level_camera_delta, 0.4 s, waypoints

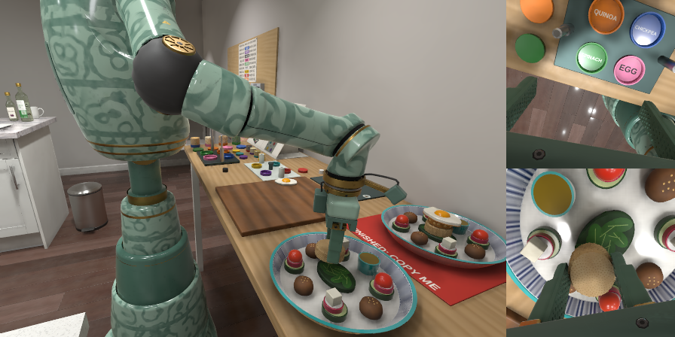R 159 296 414, -1 100 1, -23 0 -97, 44. L -230 165 1241, 0 100 0, 44 0 -90, 110. Base. Camera 357, 1 32 95, 100 -2 0

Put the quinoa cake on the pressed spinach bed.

R506523478500499499499 L499501500 B500500500
